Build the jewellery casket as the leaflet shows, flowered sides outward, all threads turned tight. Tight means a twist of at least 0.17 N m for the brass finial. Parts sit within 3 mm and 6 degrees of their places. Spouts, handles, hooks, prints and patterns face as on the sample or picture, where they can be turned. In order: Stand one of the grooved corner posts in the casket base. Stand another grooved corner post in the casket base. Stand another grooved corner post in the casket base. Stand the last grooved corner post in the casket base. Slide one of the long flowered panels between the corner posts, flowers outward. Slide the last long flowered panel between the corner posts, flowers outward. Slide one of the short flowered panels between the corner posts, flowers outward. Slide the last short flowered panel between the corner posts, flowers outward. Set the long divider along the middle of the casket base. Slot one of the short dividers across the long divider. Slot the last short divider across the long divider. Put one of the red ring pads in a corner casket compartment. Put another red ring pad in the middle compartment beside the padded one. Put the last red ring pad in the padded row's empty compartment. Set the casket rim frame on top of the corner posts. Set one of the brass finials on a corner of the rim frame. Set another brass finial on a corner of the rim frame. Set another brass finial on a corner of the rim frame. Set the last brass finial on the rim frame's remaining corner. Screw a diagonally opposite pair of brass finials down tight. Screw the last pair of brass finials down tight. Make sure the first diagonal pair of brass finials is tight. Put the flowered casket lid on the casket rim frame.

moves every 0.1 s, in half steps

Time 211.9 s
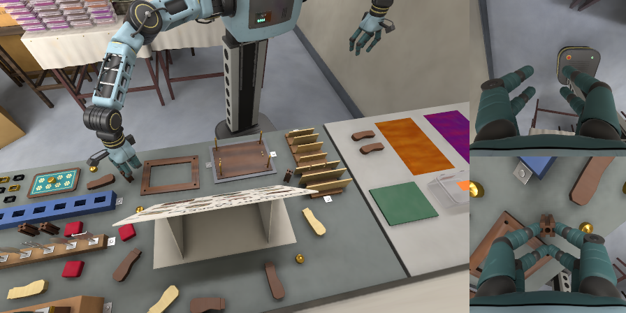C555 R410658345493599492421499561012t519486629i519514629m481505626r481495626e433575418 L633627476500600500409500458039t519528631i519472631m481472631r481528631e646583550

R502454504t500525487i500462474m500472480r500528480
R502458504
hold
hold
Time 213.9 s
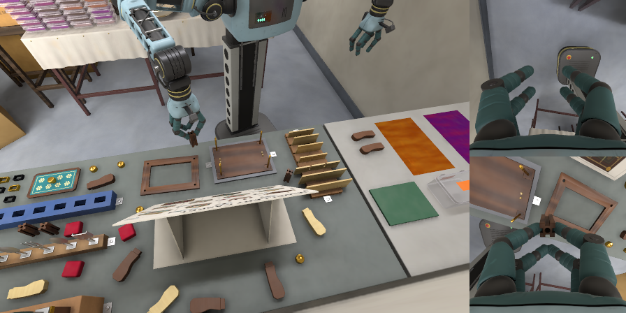C555 R468629363501600494418497443012t519486629i519514629m481505627r481495627e426558430 L633627476500600500409500458039t519528631i519472631m481472631r481528631e646583550

R650482552503404496500
R651492551500404496500
R651502551499404494500
R649512551499404494500
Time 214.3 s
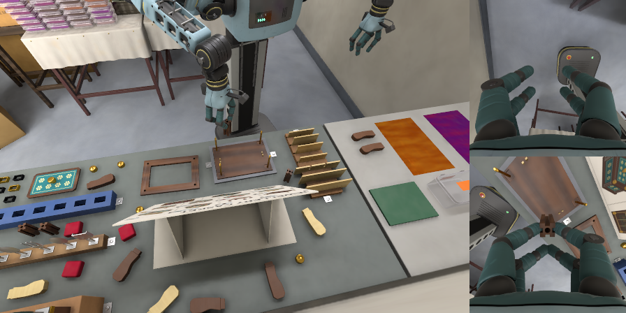C555 R493627371505600495461498408012t519486629i519514629m481505627r481495627e435552425 L633627476500600500409500458039t519528631i519472631m481472631r481528631e646583550

R646520550499406494500
R633528545497414495500
R615530541497426495500
R585534531497446495500
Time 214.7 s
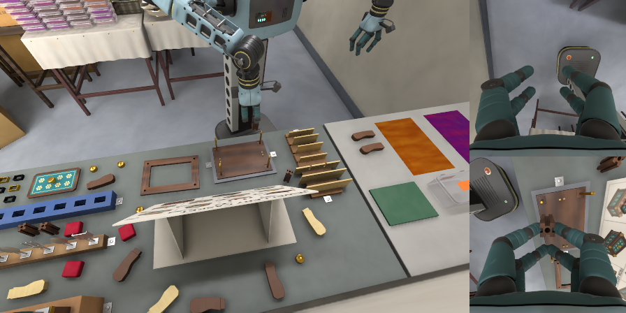C555 R515632378508600497509496400012t519486629i519514629m481505627r481495627e448549417 L633627476500600500409500458039t519528631i519472631m481472631r481528631e646583550

R553538520499466494500
R526536512500482496500
hold
hold
